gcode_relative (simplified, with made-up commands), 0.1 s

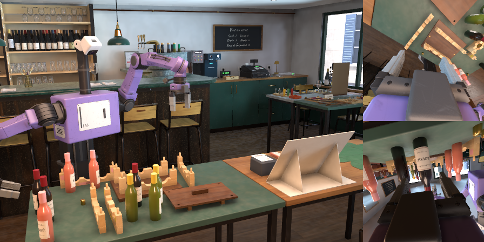R 321 -507 923, 36 86 -37, -92 38 0, 80. L 555 242 1199, 0 0 -100, 0 -100 0, 94. Base. Camera 1741 -942 1507, -69 69 -22, 71 70 -2

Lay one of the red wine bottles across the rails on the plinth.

T1 G91 G1 X2.7 Y5.1 Z-4.0
